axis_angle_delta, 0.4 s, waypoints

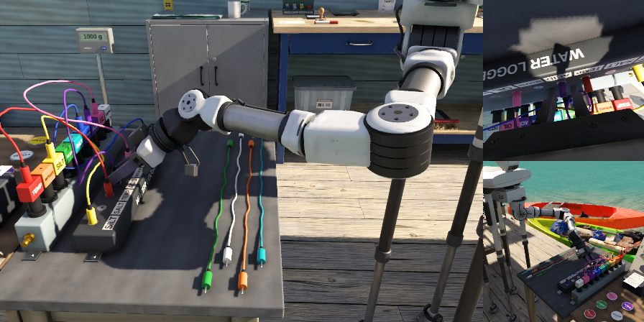R 884 -87 68, 74 -26 -61, 34 94 0, 28. Base. Camera 862 699 479, -26 -85 -46, -95 30 -1

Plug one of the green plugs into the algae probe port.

position: -1.0 0.4 0.8; rotation: -0.38 -0.92 -0.08 0.1; gripper: 2.9
base: 0.0 0.0 0.0
